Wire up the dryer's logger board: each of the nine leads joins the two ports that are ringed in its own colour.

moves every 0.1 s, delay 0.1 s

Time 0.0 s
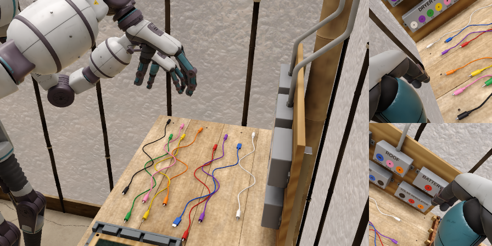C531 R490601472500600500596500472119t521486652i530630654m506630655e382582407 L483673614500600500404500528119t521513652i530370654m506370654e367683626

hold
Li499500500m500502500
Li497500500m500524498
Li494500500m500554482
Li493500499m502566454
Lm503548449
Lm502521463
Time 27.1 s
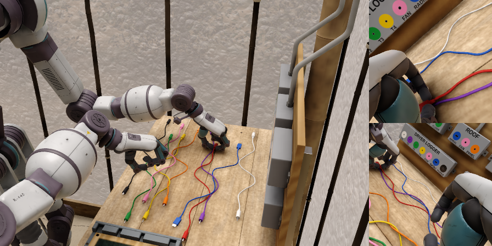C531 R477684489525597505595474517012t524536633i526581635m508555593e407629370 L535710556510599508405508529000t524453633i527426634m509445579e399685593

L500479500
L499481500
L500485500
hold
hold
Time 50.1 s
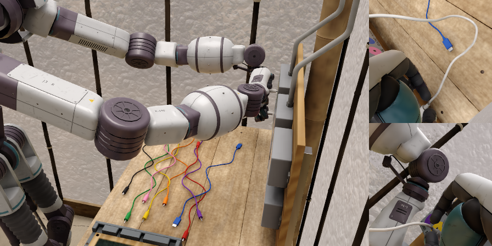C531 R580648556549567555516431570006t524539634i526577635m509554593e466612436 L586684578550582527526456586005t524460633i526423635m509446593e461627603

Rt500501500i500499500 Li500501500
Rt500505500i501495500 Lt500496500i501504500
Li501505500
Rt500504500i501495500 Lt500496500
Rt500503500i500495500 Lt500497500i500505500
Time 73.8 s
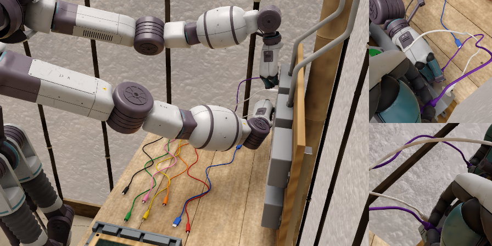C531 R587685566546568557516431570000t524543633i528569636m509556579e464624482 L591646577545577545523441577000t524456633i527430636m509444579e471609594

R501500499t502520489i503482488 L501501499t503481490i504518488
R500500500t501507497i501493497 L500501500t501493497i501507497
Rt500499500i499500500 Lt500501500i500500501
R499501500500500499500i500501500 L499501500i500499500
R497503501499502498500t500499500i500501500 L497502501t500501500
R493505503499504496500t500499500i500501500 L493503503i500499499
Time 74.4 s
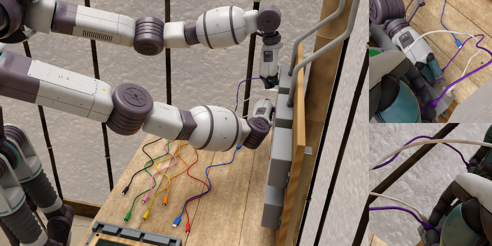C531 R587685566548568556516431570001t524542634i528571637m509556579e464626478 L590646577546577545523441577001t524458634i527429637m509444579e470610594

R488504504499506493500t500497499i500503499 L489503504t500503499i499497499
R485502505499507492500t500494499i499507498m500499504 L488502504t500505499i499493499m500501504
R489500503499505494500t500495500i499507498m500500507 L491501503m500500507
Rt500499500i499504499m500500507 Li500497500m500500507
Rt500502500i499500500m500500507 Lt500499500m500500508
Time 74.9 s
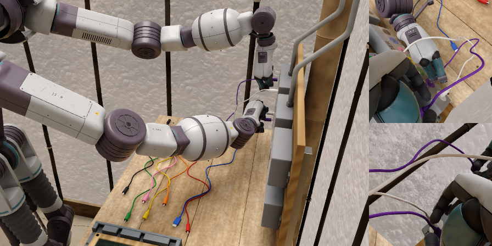C531 R583686567559564550516431570010t524537633i526579635m509555585e459635463 L586647578546577545523441577009t524463633i526422635m509445585e468615599

R500502501t500503500m500499506 Lt500497500i500501500m500500506
Rm500499505 Lm500501506
Ri500499500m500500503
Rm500500502
R499498501 L499498501
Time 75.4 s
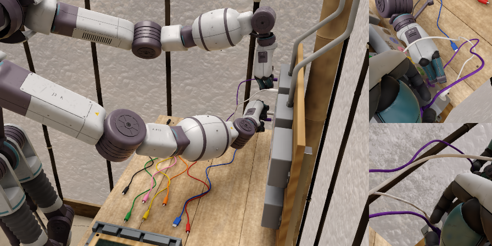C531 R583686567558564550516431570006t524539633i526577635m509554592e459635464 L586647578545577545523441577005t524460633i526423635m509446593e468615599

R499498501 L500498501
hold
hold
hold
hold
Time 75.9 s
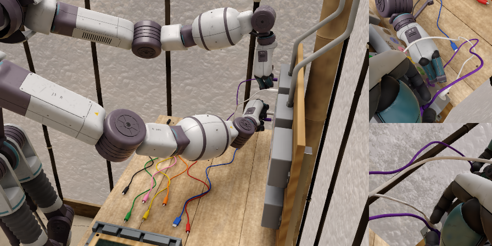C531 R583686568558564550516431570006t524540633i526577635m509554593e459635463 L586647578545577545523441577005t524460633i526423635m509446593e468615599

Rt500502500i500498500 Lt500499500i500502500
Rt500504500i500495500 Lt500497500i501505500
Rt500504500 Lt500496500
Rt500504500i500495500 Lt500496500i501505500
Rt500503500i500495500 Lt500497500i500505500
Rt500503500i500495500 Lt500497500i500505500
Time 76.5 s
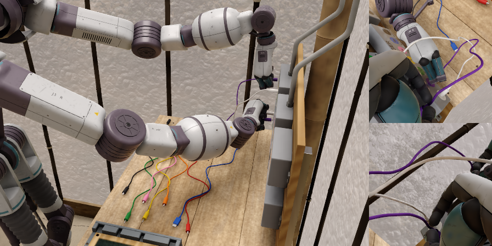C531 R583686568558564550516431570000t524544633i527570635m509554593e459635463 L586647579545577545523441577000t524456633i527430635m509446593e468615599

Rt500499500i501495500 Lt500497500i500505500
Rt500502498i500498498m500500499 Lt500500501i500500499
Rt501508496i501493496m500500496 Lt501496498i501505497m500500499
Rt501509496i501493496 Lt501489494i502511493m500500496
Rm500500496 Lt502483491i503517491
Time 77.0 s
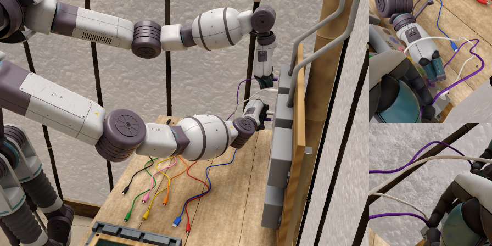C531 R583686568558564550516431570000t524546633i528567635m509554590e459635463 L586647579545577545523441577000t524454633i528433635m509446591e468615599

Rm500500496 Lm500500496
Rm500500496 Lm500500496
Rt501508497m500500496 Lt502484492i502515491m500500496
Rm500500496 Lm500500496
Lt502488494i501511493m500500496
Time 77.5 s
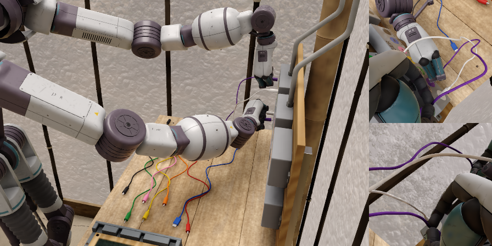C531 R583686568558564550516431570000t524546633i528567635m509554583e459635463 L586647579545577545523441577000t524453633i529435635m509446585e468615599

R502500499m500500496 L501501499t501492496i500508496m500500496
R505500497 L505502498t501493497i500507496m500500496
R509501494i502493496m500501497 L510503496t501495498i499505498m500499497
R512501493t501510495i502491495 L513503495t501493497i501506497m500499499
R514503491t501512494i502489494m500501499 L515504495m500500502
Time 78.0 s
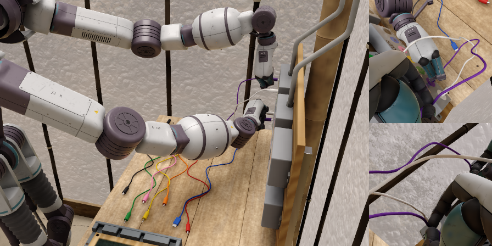C531 R583686567558564550515430570000t526546633i528567635m509555579e460634466 L587647578545577545523441577000t527454633i528434635m509445579e469613597

R515503491t500513493i502488493 L515504495i501507496
R516503491t500515493i503486492 L516503494t498491497m500500503
R516505490t500516492i503485491 L516505494i502508496
R513507490 L514508495t499491496i502509496
R512507491 L514507497t499490496m500500501
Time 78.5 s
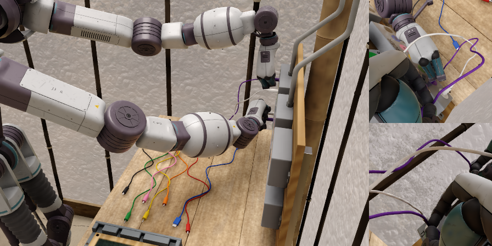C531 R585685567558564551515430570000t527548632i528567635m509556579e461633469 L588647578546577545523441577000t528454632i529434634m509445583e470611594

R513507492 L514507498i501510496
R513506491 L514507497
L514506496t498488495i501511495m500500499
R513505490
hold
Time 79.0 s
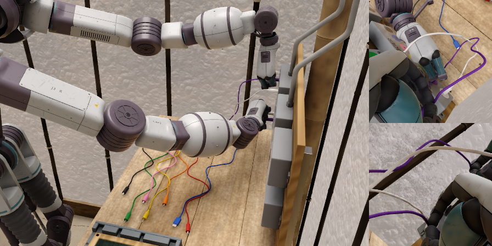C531 R585685567558564551515430570000t527548632i528567635m509556579e461633470 L589647577546577545523441577000t529454632i531434634m509445583e470611594

L513507496500500501500
Lt497486494i499512494m500500499
R513505490
R508503494t499512494i502488493m500500502 L509504497t497489496i500510495m500500501
R502499499t498500499i500501498m500499507 L504499499t498500499i500497499m500501506
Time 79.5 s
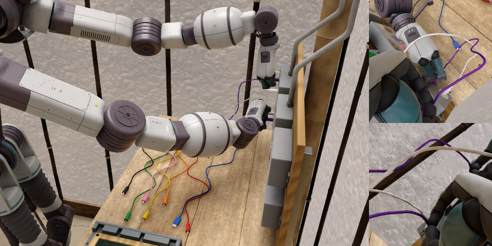C531 R585685567558564550515431570000t528548632i530567635m509556579e461633469 L588647577545577545523441577000t527454632i528434634m509445582e470611594

R499499501t497489501i497512500m500499511 L502498500t497510501i498486501m500500508
R499499500t496486501i494515500m500501509 Lt496513502i498484501m499500508
R498497498t496485502i496514501m500500507 L501496496t496514502i497483502m499500506
R494494496t498493501i498506501m500500504 L496493495t498506501i498493501
R487490489t500499500i499501500 L487487492t500501500i499499500
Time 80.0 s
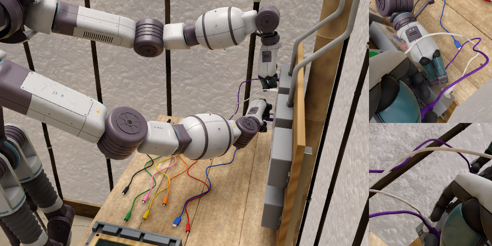C531 R584684566558564550516431570016t524533634i526583635m509555592e460634462 L588646576545577545524441577016t524467633i526416635m508446593e470612596

R480486480 L479480489
R474486467500501501500 L469473484
R469489457501503502500 L460470481
R467495451501508504500 L454471479500498500500
R465499451501513507500 L452472478499496499500
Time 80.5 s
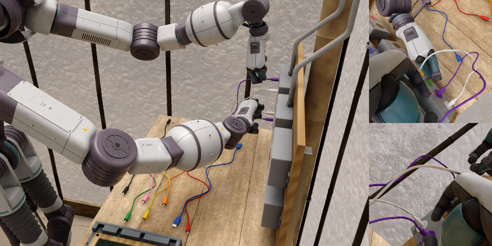C531 R571679550559566546522431569014t524534633i526582635m509555593e453637432 L572634569546576545523441577014t525466634i526417635m508446593e465620603

R465502455501516509500 L458481479499491497500e489513516
R466504457501517509500 L466494481499486495500e489513513
R468507459501518510500 L477508484499482494500e490517505
R469508460501519510500e469514466 L486516486499480493500
R471507461500519510500e471512471 L494519489500480493500
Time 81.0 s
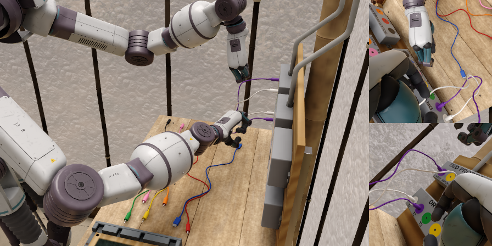C531 R554681528559575530552436557014t524534633i526582635m509555593e437644409 L556631561541573555498441581014t525466634i526417635m508446593e459629607

R471506462500519509500e472511476 L498520491500481493500
R472505463500519509500e473509480 L500521493499481492500
R471507463500519510500e475508482 L500523494499481492500
R471509464500518511500 L501526495498481492500
R471509463499519511500 L503527495497482491500
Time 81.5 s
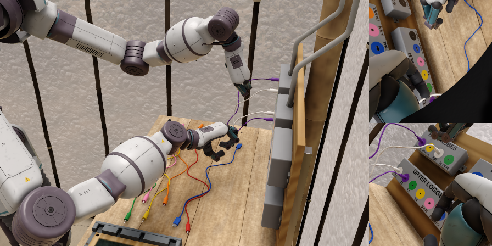C531 R538685508552585512577447535014t524534633i526582635m509555593e423648398 L555642557529570565464445575014t525466634i526417635m508446593e455637603

R472507463499519510500 L503530496496482491500
R472507463499519510500e483503488 L503531497495482491500
R472508463499519511500e485501489 L502534499493483491500
R473508463499519511500e487501490 L503536500492485491500
R472509463499518511500e487502492 L503539502490486490500
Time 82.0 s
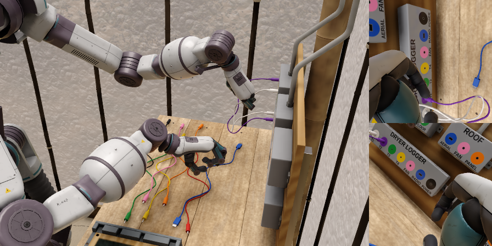C531 R523689489538593498592462508014t524534633i526582635m509555593e414650391 L557658556519574565435460564014t525466634i526417635m508446593e448648600

R472510463498518511500e488502492 L503541504488487490500
R473508463498519511500e490501494 L503541506486489490500
R473508464498519512500e491500495 L504541508485491490500
R473511463498519512500e490501494 L504545508484493490500
R473512463499518512500e490501494 L503547509485493489500
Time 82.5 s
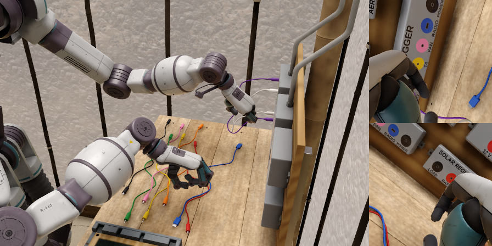C531 R508693469517598488596480478014t524534633i526582635m509555593e407650386 L559679558520585549419487556014t525466634i526417635m508446593e434662600

R474516465499518511500e489502495 L502548508486493490500
R477517467499517510500 L502546507487494491500
R484517477498512507500 L502535505491496494500
R492518488499506505500 L500527503496498497500
R499513497 L501514501
